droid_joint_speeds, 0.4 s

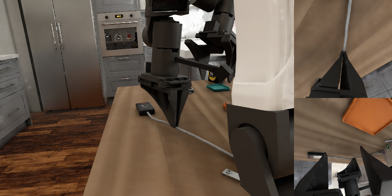R joints 48 -11 124 42 78 -24, 237 -75 88, 12 45 -88, -97 26 0, 75. L joints 41 10 114 55 97 20, 262 130 34, 10 8 -99, 36 92 11, 4. Camera 72 508 207, 54 -80 -27, -84 -54 -7

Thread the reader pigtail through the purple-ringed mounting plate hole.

[0.00, 0.00, 0.00, 0.00, 0.00, 0.00, 0.00, 0.00, -0.03, 0.00, 0.02, 0.00, 0.00, 1.00]
